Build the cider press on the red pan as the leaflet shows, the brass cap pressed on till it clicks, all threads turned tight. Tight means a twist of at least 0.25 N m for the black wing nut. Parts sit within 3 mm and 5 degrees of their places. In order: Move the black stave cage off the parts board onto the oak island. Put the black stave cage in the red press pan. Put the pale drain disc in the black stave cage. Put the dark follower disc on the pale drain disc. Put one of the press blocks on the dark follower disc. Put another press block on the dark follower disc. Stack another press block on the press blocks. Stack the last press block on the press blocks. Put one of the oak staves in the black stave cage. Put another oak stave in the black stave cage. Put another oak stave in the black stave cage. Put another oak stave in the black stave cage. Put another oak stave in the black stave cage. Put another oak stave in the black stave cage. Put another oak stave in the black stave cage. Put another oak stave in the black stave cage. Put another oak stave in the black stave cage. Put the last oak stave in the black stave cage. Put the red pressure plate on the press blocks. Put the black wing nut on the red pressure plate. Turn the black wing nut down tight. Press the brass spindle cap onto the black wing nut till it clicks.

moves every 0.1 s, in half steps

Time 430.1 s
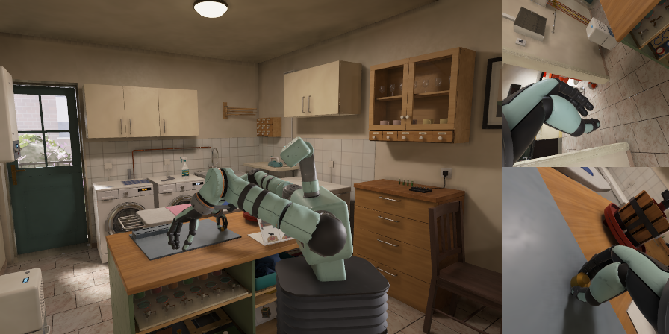C507 R454645686500600500554500584017t513525603i517556605m503555604e506564662 L451575443481594470587501451015t513474605i517446605m504447605e540558413

R509446505
R531436526500502500500
R550438549500506500500
R561442560500508500500
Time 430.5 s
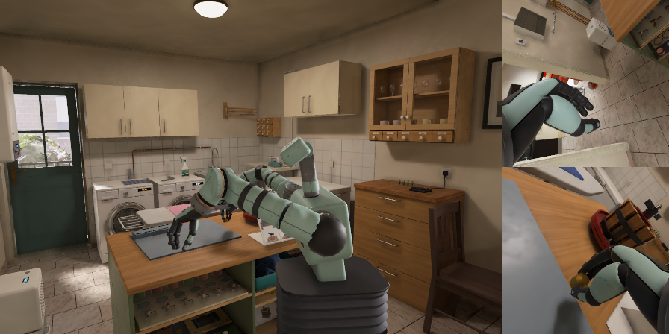C507 R462632693499600500556500583017t512525604i518555605m503555605e516559666 L451575443481594470587501451015t513474605i517446605m504447605e541558413

R565444562500508498500
R565444562500508498500
R563444562500508500500
R563444562500508500500
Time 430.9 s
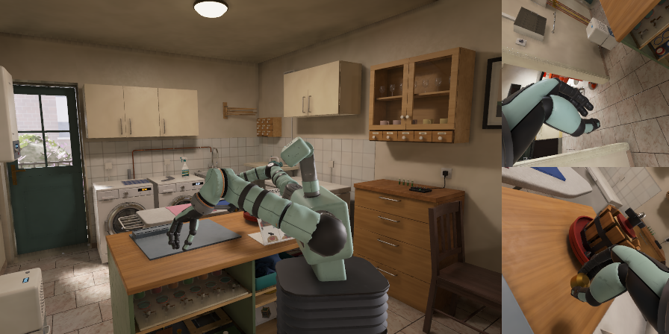C507 R476620707499600499561501579017t512525604i518555605m503555605e531558672 L451575443481594470587501451015t513474605i517446605m504447605e540558413

R565444562500508498500
R565444562502508498500
R565444562502508498500
R565444562502508498500
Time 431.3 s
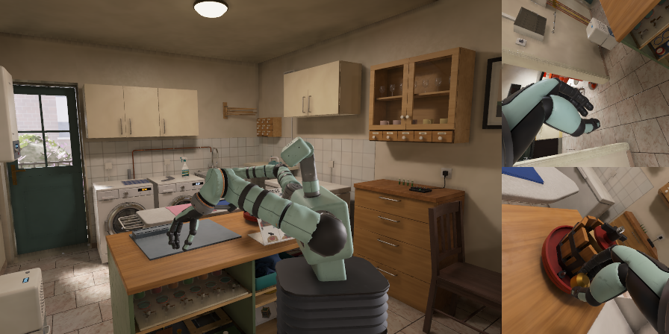C507 R490608722500600499566500576017t512525604i518555605m503555605e543559674 L451575443481594470587501451015t513474605i517446605m504447605e540558414

R563442560500508500500
R563442560500508500500
R565444562502508498500
R565444562502508498500
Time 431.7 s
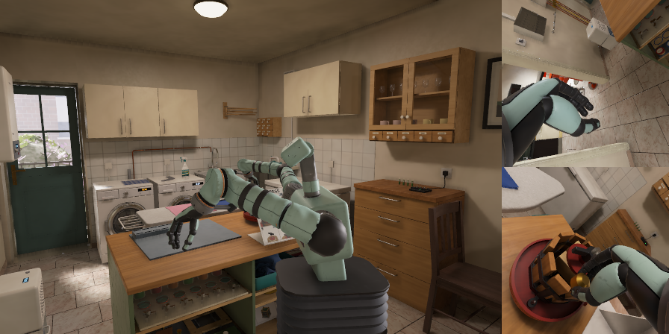C507 R504596736500600499570501571017t512525604i518555605m503555605e548559675 L451575443481594470587501451015t513474605i517446605m504447605e540558413

R563444562502508500500
R563448562502508500500
R557458558502508498500
R540492537
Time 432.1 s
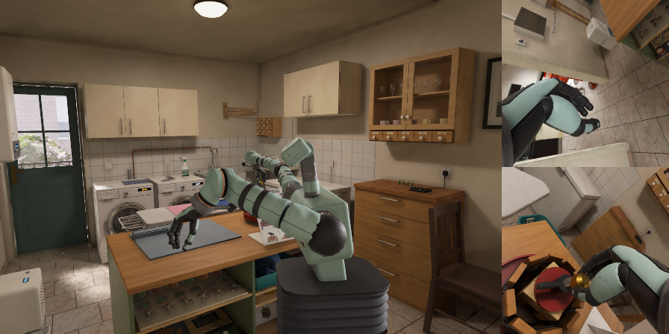C507 R517587749500600498574502567017t512525604i518555605m503555605e543558674 L451575443481594470587501451015t513474605i517446605m504447605e540558414

R520524519504502499500
R509520507
R504504500
hold
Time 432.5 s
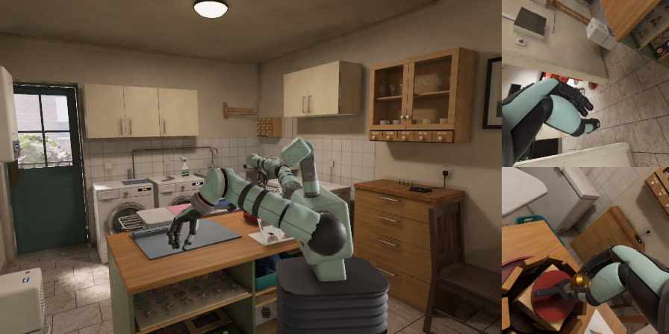C507 R518592750500600500575500566017t512525604i518555605m503555605e544559674 L451575443481594470587501451015t513474605i517446605m504447605e540558414

hold
Rt504524491
hold
hold
R500494498
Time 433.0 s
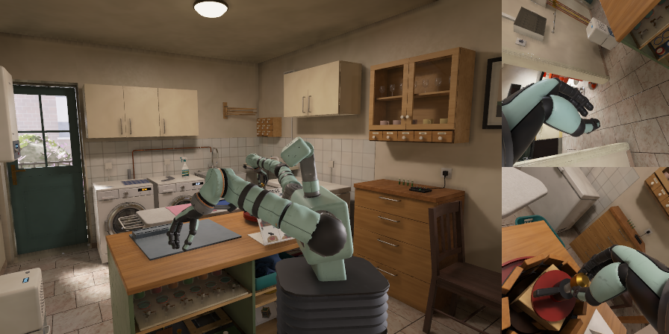C507 R518591750500600500575500566017t513525604i518555605m503554605e544559674 L451575443481594470587501451015t513474605i517446605m504447605e540558414

hold
hold
hold
R503498494506500499500
R501500492510500499500
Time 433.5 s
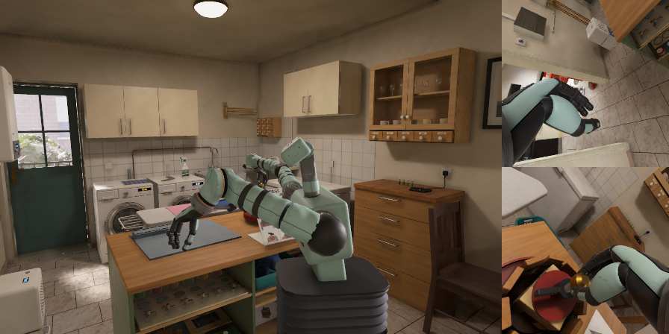C507 R518591750501600502575498566017t513525604i518555605m503554605e545559674 L451575443481594470587501451015t513474605i517446605m504447605e540558414

R501498494508500501500
hold
hold
hold
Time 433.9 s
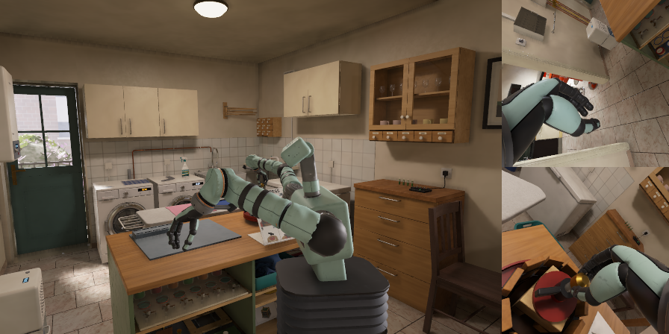C507 R518592750501600505575496566017t513525604i518555605m503554605e548559674 L451575443481594470587501451015t513474605i517446605m504447605e540558414

R502504498
R504512499498502500500
R504512499
R502510498500500500500
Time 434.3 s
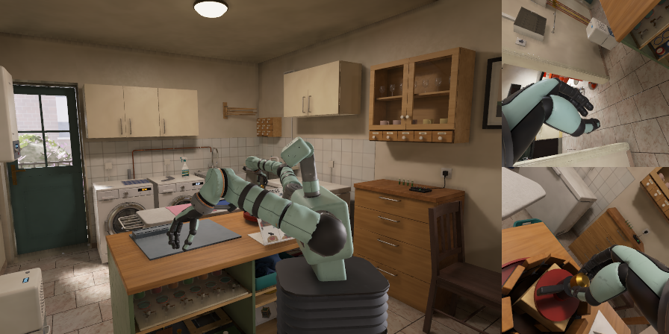C507 R518595750501600504575496566017t513525604i518555605m503554605e548559675 L451575443481594470587501451015t513474605i517446605m504447605e540558414

R502510498
R502508498
R502508498
R502512498t501523491i499482493m500492498
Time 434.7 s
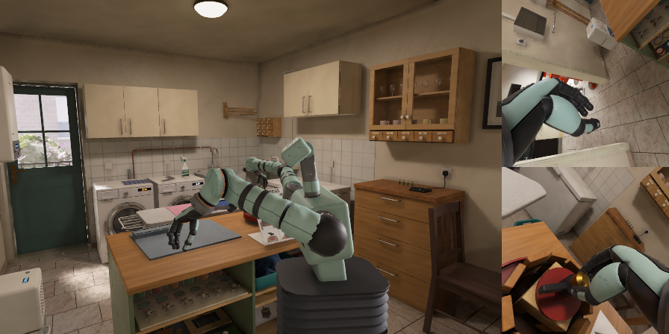C507 R518596750501600505575496566017t514525604i518556605m504554605e548560675 L451575443481594470587501451015t513474605i517446605m504447605e540558414

hold
R502508500
R502502500
R502496498
hold
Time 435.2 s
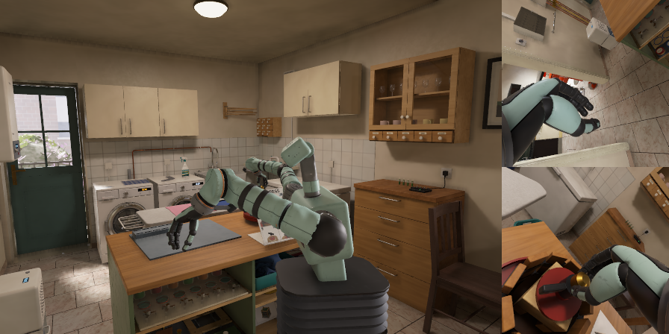C507 R518596750501600505575496566017t514525604i518556605m503554605e548560675 L451575443481594470587501451015t513474605i517446605m504447605e540559414

R502498498
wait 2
R502496498
hold
Rt500523491m501492497
hold
Rt500520493i499484494m501493497
Rt500508498i500493498m500497499
Rt501500500i500501500m499500500
Rt500499500m500501500
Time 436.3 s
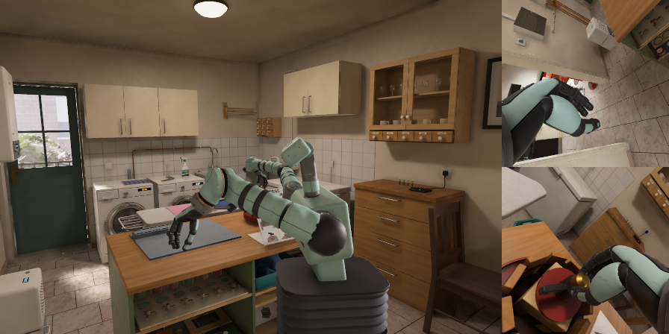C507 R518596750501600504575496566019t513524604i518557605m502555605e548560675 L451575443481594470587501451015t513474605i517446605m504447605e540558414

Rt500499500i500502500m500502500
Rt500498500i500502500m500503500
Rt500496500i500504500m500505500
Rt500491500i500508500m501509500
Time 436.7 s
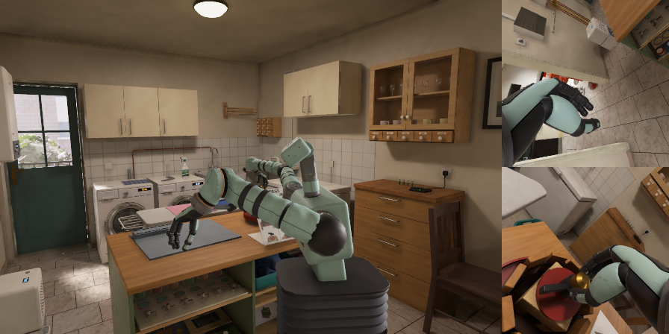C507 R518596750501600504575496566027t513520604i518561605m502559605e548560675 L451575443481594470587501451015t513474605i517446605m504447605e540558413

Rt499493500i500506500m501507500
Ri500502500
hold
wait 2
R502474498
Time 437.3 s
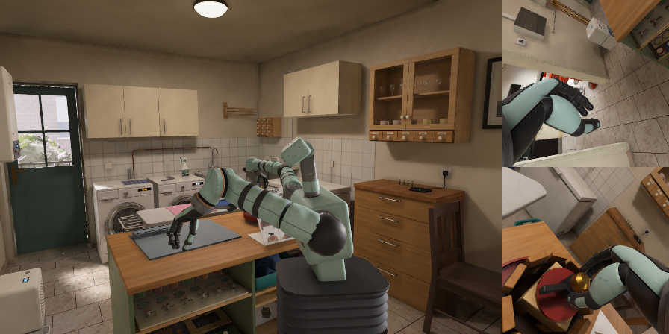C507 R518596750501600504575496566037t513514604i518564605m503565606e548560675 L451575443481594470587501451015t513474605i517446605m504447605e540558414

R499448496
R476444479
R447452457
R428458445
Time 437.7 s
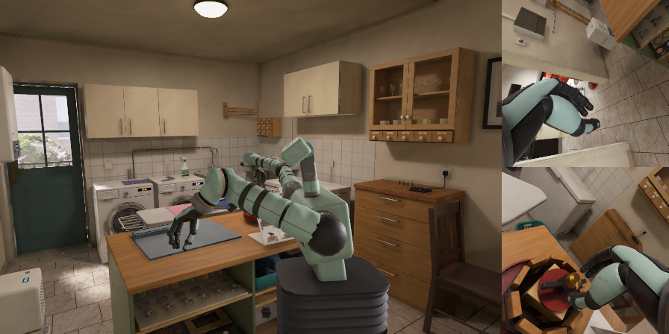C507 R512586745501600505575497566037t513514604i518564605m503565606e544558674 L451575443481593470587501451015t513474605i517446605m504447605e540558414

R421464442
R421468442
R425468442
R437472452
